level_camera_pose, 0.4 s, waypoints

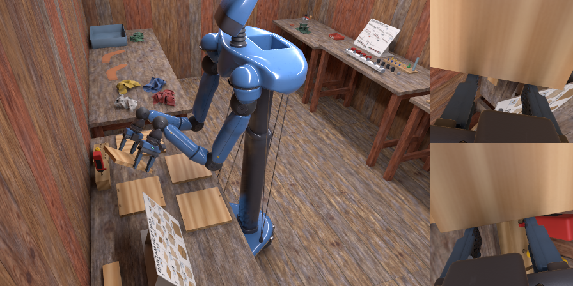R -465 1073 1359, -41 77 -49, -77 -58 -26, 54. L -330 992 1138, -38 75 -54, 77 58 26, 54. Base. Camera 1300, 1 60 80, 100 -2 0
R384768590459577451423442474054 L418748535462575446577558526054 B500500500

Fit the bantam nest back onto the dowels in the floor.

R370770582441564450435426482054 L401756528442564450565574519054
